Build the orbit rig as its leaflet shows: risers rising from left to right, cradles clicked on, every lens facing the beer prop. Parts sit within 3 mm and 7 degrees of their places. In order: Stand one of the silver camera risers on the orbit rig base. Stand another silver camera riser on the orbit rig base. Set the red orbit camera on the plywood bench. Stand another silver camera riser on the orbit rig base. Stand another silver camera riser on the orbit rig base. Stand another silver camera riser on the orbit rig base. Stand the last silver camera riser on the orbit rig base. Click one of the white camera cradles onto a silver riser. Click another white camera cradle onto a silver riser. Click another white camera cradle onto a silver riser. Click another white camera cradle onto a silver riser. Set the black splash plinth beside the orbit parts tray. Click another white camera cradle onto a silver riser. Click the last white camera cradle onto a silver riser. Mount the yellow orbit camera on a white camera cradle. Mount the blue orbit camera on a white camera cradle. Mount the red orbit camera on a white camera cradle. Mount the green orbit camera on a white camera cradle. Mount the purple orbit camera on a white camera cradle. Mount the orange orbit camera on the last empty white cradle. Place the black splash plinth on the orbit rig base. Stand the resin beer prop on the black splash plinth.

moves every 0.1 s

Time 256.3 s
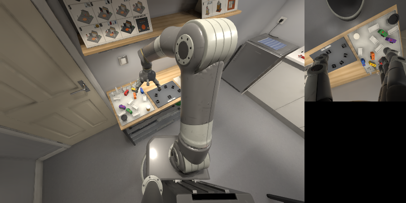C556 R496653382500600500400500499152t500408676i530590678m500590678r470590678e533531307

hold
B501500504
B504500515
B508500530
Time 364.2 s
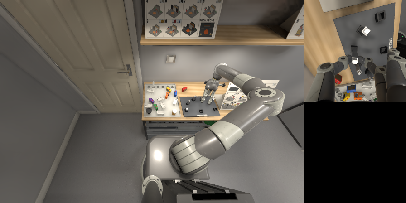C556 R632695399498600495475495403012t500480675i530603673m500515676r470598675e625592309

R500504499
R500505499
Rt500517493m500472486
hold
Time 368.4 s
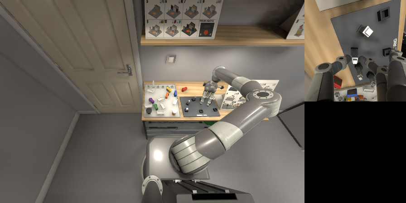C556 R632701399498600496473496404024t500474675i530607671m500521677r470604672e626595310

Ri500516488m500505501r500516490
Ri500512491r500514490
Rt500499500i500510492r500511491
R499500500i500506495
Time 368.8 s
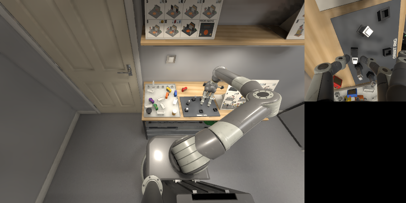C556 R632701399498600496473496404029t500473676i530623659m500525678r470620661e626595310

Rm500501500r500505496
Ri500502498r500505496
R501500500
R501498500
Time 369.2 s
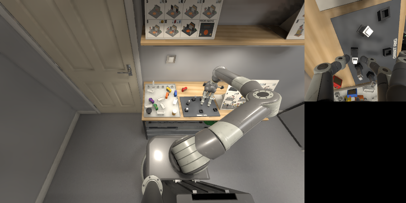C556 R632701399498600496473496404030t500472676i530623659m500525678r470623658e626595310

R500488500i500502498
R498478500i500503497r500502498
R493478502
R484485506
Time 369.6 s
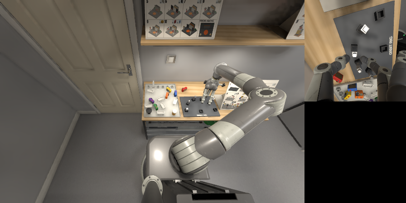C556 R630693400498600497473496404030t500472676i530622659m500525678r470623659e625591309

R468492513500498500500
R453497517e487495517
R445499520500497500500e484497522
R443500521500496500500e481497525
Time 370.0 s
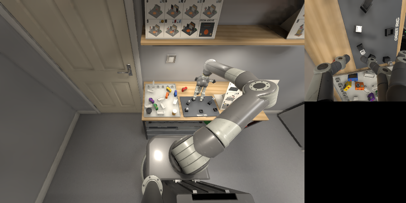C556 R609691407499600497477496403030t500472676i530622659m500525678r470623659e619587316

R442501521500496500500e479499527
R441501521500496500500e477502529
R442501522500495500500e476504528
R442501522500495500500e473505529
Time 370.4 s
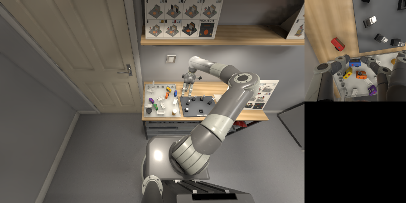C556 R583691417499600496483496401030t500472676i530622659m500525678r470623659e609588328

R442501521500495500500e471505528
R442500521500495500500e468506528
R442499521500495500500e466508527
R442500521500495500500
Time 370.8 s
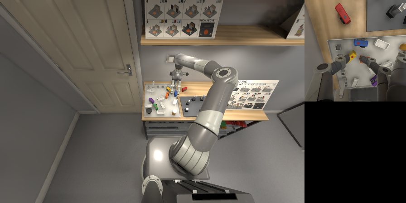C556 R557691426500600495491495401030t500472676i530622659m500525678r470623659e594591341

R443500521500495500500
R442500521500495500500
R442500521501496500500
R442500521501496500500
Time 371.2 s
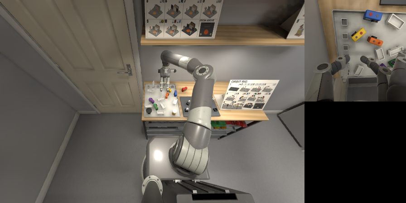C556 R531691436500600494498494400030t500472676i530622659m500525678r470623659e574596352

R444498521501497500500
R448497519500497500500e451521513
R460491515e461521509
R472488511e472512503
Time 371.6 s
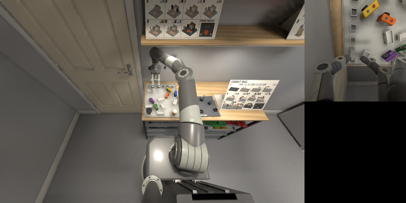C556 R511689443500600494501494400030t500472676i530622659m500525678r470623659e553605358

R486489506
R494494502
R499498501
R500499501
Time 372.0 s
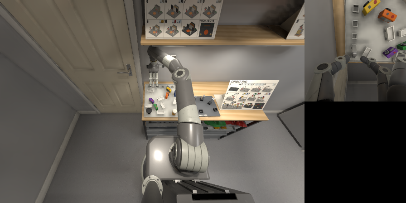C556 R508687444500600494501494400030t500472676i530622659m500525678r470623659e548606359

hold
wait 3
R501500500
hold
R501500499
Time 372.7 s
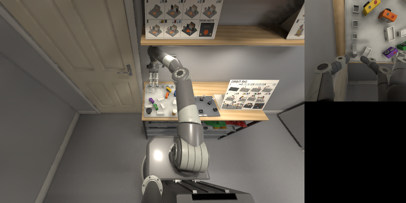C556 R508687444500600494501494400030t500472676i530622659m500525678r470623659e548606359

hold
hold
hold
R499507500
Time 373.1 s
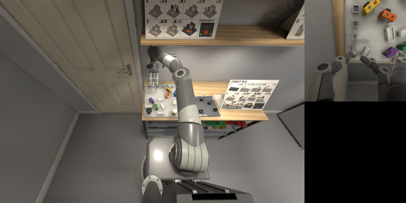C556 R508687444500600495501495400030t500472676i530622659m500525678r470623659e548606359

R499514499
R499518499500501500500
R500517500
R500514500
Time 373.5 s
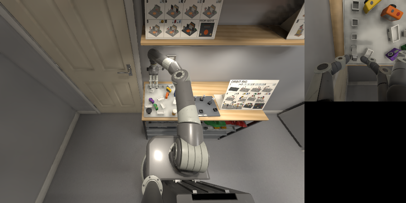C556 R508694444500600494501494400030t500472676i530622659m500525678r470623659e548609359

R500509500
R500505500
R500503500
hold
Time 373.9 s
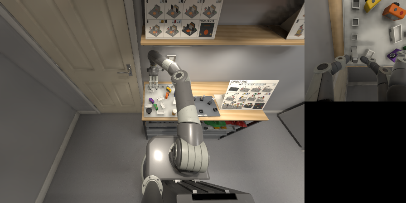C556 R507697444500600494500494400030t500472676i530622659m500525678r470623659e548611359

hold
Rt500504500i500503497m500496500r500502498
Rt500508500m500493500
Rt500505499i500501499m500492498r500501499
Rt500502500i500503497m500498500r500502498
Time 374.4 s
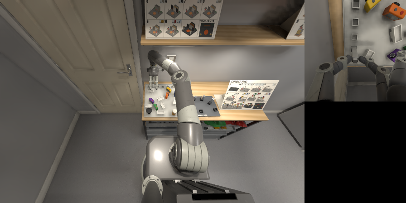C556 R507697444500600494500494400018t500478675i530621660m500519677r470622660e548611359

Rt500504500m500496500
Rm500498501r500503497
Rm500497501
Rt500502499m500496498
Rt500510496i500501499m500483493r500500499
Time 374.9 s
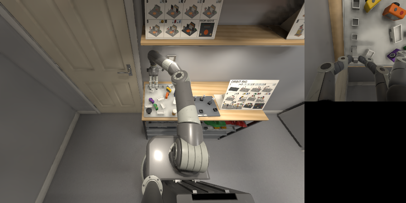C556 R507696444500600494500494400015t500480676i530621660m500518678r470621660e548611359

Rt500517492i500496503m500473486r500496503
R500499500i500493506m500474488r500493505
R500496499t500517493i500492506r500494505
R500492499i500495504m500474488r500496503
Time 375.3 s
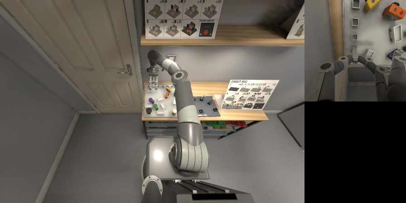C556 R507696444500600494501494400012t500481675i530613667m500516677r470611669e548610359

R500487500t500517493i500496503
R500484500i500496503r500498501
R500485500
R501490500
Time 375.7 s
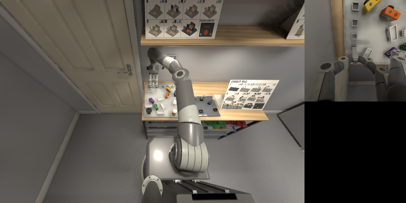C556 R507690444500600495500495400012t500481675i530608670m500516677r470608670e548607359

R500495500r500496502
Rr500495503
hold
Rr500495503
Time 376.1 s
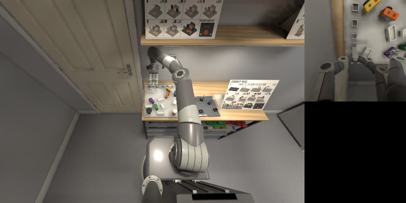C556 R507689444500600494500494400012t500481675i530608671m500516677r470604672e548606359

hold
hold
R502494498
R504489495
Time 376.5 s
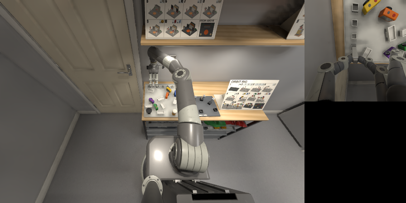C556 R508688443500600494501494400012t500481675i530607671m500516677r470601674e549606358

R511493485
R519502473
R529504465500499500500
R535501460e556478481
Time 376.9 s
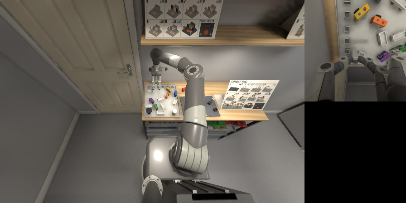C556 R516688433501600495501495400012t500481675i530607671m500516677r470601674e566596354

R539493459e554477476
R542486461499499500500e549474472
R546485463e546476469
R549488465498499500500e543480467
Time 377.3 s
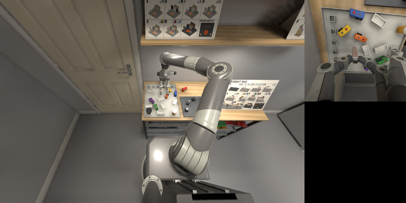C556 R534683416501600496502496400012t500481675i530607671m500516677r470601674e589585342

R552491467e541486466
R555492470498499501500
R556493473498498500500
R556492475e531492464
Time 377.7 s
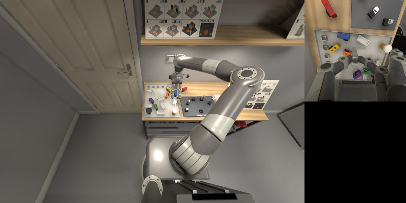C556 R558680402501600495504495400012t500481675i530607671m500516677r470601674e606579326

R557491478499499500500e530495463
R558490479499498500500e526496464
R558490481e523498465
R558492482499499500500e520500467
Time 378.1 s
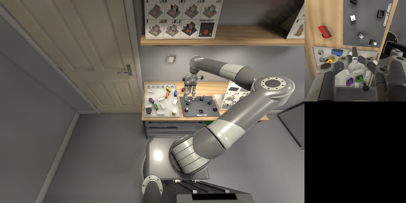C556 R583675393501600495507495400012t500481675i530607671m500516677r470601674e619577309

R556496484499499500500e518503471
R554502485e516507475
R554507485499499500500e516510476
R556511484e516514476
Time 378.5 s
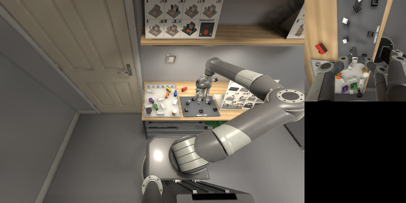C556 R608676386500600494508494401012t500481675i530607671m500516677r470601674e627580297

R557512483500499499500e515515477
R558511483500499499500e513515478
R557509481e511514479
R556508480500499499500e510514480
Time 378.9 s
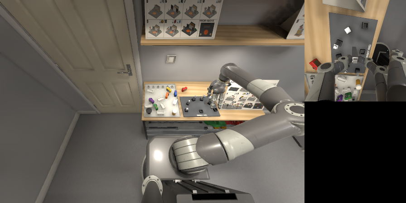C556 R634681378500600494510494401012t500481675i530607671m500516677r470601674e633587287

R553505480e509513481
R547503481500499500500
R535503485
R523506489
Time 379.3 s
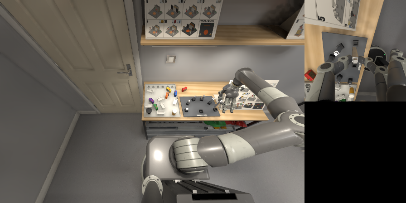C556 R654683370500600494511494401012t500481675i530607671m500516677r470601674e636592280

R512510494
R504512498
R500509500
hold
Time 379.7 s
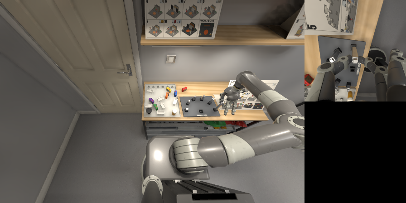C556 R658688368500600494511494401012t500481675i530607671m500516677r470601674e637595279

hold
hold
hold
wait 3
R499500500
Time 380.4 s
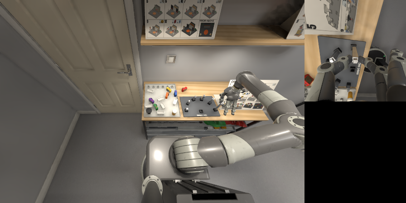C556 R658688369501600494511494401012t500481675i530607671m500516677r470601674e637595279

R499500501
R499499501
hold
hold
R500501500
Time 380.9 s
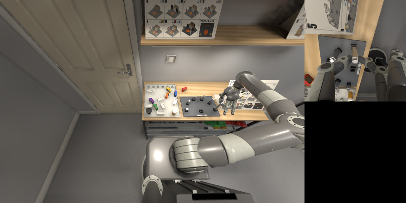C556 R658688369501600494511494401012t500481675i530607671m500516677r470601674e637595279

R500503500
R500504500
R500503500
R500504500
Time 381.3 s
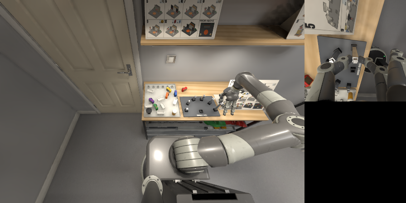C556 R658689369501600494511494401012t500481675i530607671m500516677r470601674e637596280

R500505500e501505500
Re501504501
hold
hold
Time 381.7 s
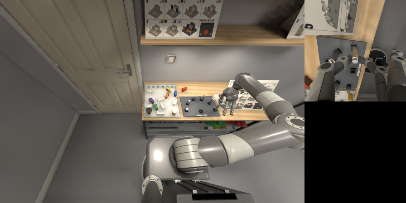C556 R658690369501600494511494401012t500481675i530607671m500516677r470601674e637597280

hold
hold
R500503500
R499507500
R499508500
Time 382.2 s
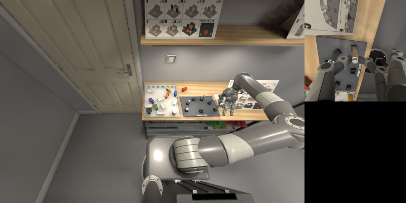C556 R658692369501600494511494401012t500481675i530607671m500516677r470601674e637598280

R500507500
R500504500
R500502500t500513495m500480492
R500501500t500504499m500493498
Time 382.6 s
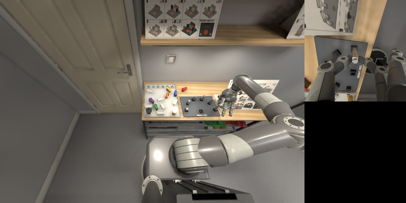C556 R658694369501600494511494401012t500481675i530607671m500516677r470601674e637599280

Rt500499500m500501500
Rt500498500m500502500
Rt500497500m500503500
Rt500496500m500503500
Rt500493500i500508494m500506500r500512493
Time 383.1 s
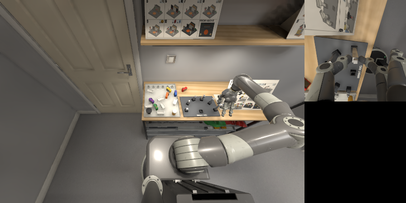C556 R658695369501600494511494401019t500478675i530607671m500520677r470601674e637599280

Rt500495500i500507495r500514491
Ri500513490
Rt500498501r500513489
Ri500507494r500513489
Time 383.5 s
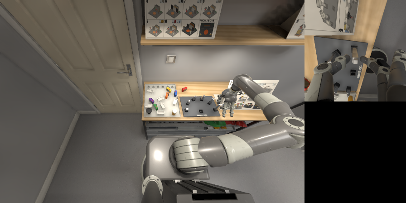C556 R658695369501600494511494401028t500473675i530617664m500525678r470612668e637599280

Ri500505496
Ri500505496
Ri500505496m500501501r500508493
Ri500505495r500505496
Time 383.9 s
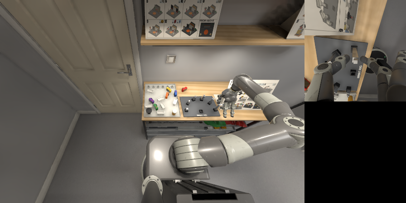C556 R658695369501600494511494401030t500472676i530622660m500525678r470620661e637599280

R499498500r500505496
R496489501e499494499
R492479503500501500500i500503497e497487500
R479475508i500503497e495482504
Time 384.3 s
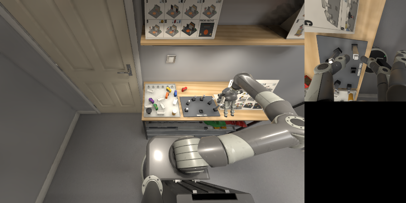C556 R656690370501600494511494401031t500472676i530620661m500526678r470623658e637596280

R465478513499502500500i500503497e493481509
R453487517499503500500r500502498e492483515
R446495520500503500500i500503497e492488520
R445501521500504500500i500506494e491490523
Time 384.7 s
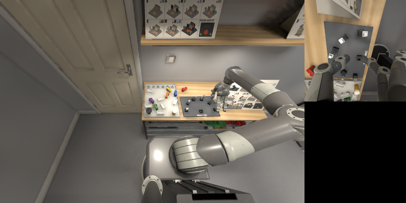C556 R636683377501600494507494400031t500472676i530618663m500526678r470623659e633588286

R444504521500504501500e490493526
R444506521500505501500e488494528
R444506521500505500500e487496530
R444505521500505500500e485496532
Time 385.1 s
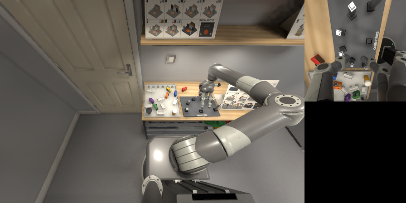C556 R611686386501600493499493400031t500472676i530619662m500526678r470623659e628585298

R444506521500505501500e483497533
R444506521500506501500e481498533
R444505521500506500500e479499533
R444505521501506500500e477500534
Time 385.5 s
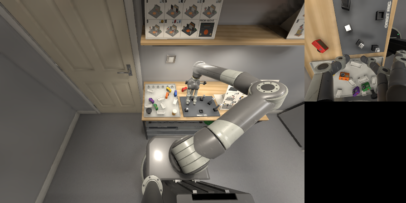C556 R586688395500600493490493401031t500472676i530619662m500526678r470623659e619584314

R444506521501506500500e475502534
R444506521500506501500e472503534
R444506520500506501500e470504533
R444505520501506500500e468505532
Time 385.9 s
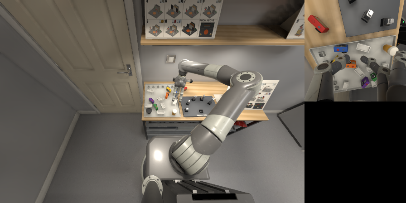C556 R561691405499600493480493402031t500472676i530619662m500526678r470623659e606585329

R444505520501506500500e466506531
R444505521501505500500e464508530
R444506521501505500500e461509529
R444506520500505500500e459511527
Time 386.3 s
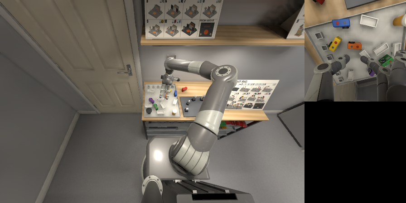C556 R536694414499600493471493404031t500472676i530619662m500526678r470623659e590589343

R445506521501504500500
R445508521501503500500
R447509520501503501500
R454512517501503501500
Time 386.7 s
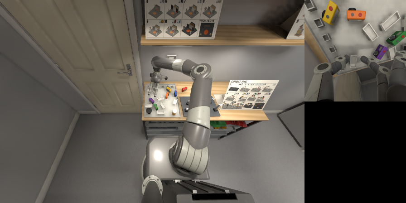C556 R511697423498600493466492406031t500472676i530619662m500526678r470623659e569596354

R464513513501502500500e468519511
R477514509
R488513505
R496507502
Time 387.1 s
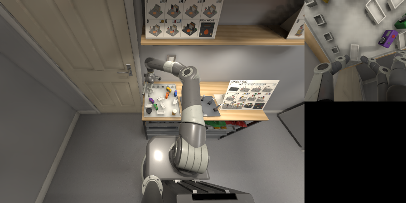C556 R500703427498600493464493407031t500472676i530619662m500526678r470623659e558603357

hold
hold
R500500500
R500500500
hold
